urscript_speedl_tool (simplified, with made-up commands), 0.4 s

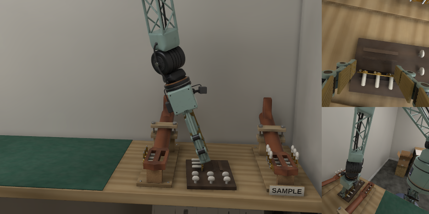R 147 453 1432, 36 93 -2, -4 0 -100, 94. Camera 513, 0 20 98, 100 -1 0

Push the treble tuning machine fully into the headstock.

speedl(in_tool([0.000, 0.000, 0.000, 0.00, 0.00, 0.00]), a=5)
rq_move(161)
